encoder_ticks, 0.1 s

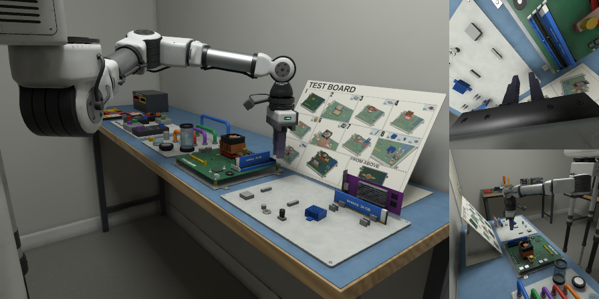R joints -51 105 96 99 76 81 -20, 762 18 85, 1 0 -100, 44 90 0, 20. Torso joints 648. Base. Camera 147 -606 353, 55 79 -29, 82 -57 1
1465,3242,3143,3172,2916,2972,1822,20,648,0,0,2048

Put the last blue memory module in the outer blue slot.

1512,3235,3140,3163,2921,2978,1885,20,648,0,0,2048
